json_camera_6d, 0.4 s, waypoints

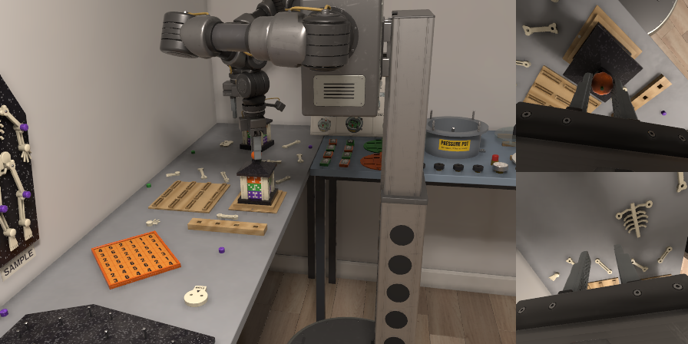R -61 -206 1799, 5 93 36, 96 5 -26, 36. L -5 -56 1489, 5 93 37, 21 35 -91, 29. Base. Camera 655, -5 -93 -37
{"right": {"position": [-0.061, -0.206, 1.799], "rotation": [0.259, -0.360, 0.896, 0.965, 0.052, -0.258], "gripper": 0.036}, "left": {"position": [-0.005, -0.056, 1.489], "rotation": [0.977, -0.119, 0.176, 0.208, 0.354, -0.912], "gripper": 0.029}, "base": [0.000, 0.000, 0.000]}

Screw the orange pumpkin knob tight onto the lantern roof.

{"right": {"position": [-0.061, -0.206, 1.799], "rotation": [0.259, -0.361, 0.896, 0.965, 0.052, -0.258], "gripper": 0.036}, "left": {"position": [-0.004, -0.056, 1.489], "rotation": [0.962, 0.056, -0.266, -0.268, 0.370, -0.890], "gripper": 0.025}, "base": [0.000, 0.000, 0.000]}
